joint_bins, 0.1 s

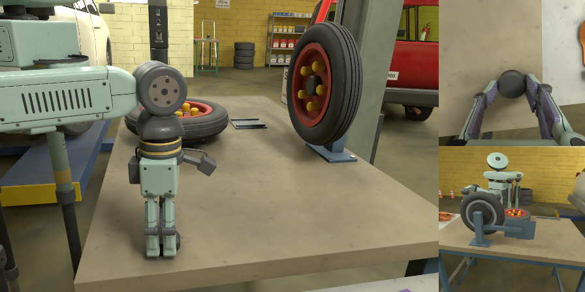R joints 102 100 -78 132 -75 93 20, 510 -197 25, 0 0 -100, 19 -98 0, 54. Torso joints 619. Base. Camera 652 -634 357, -11 93 -35, 99 13 3

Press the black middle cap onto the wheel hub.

126 131 134 128 135 130 132 92 128 128 128 128
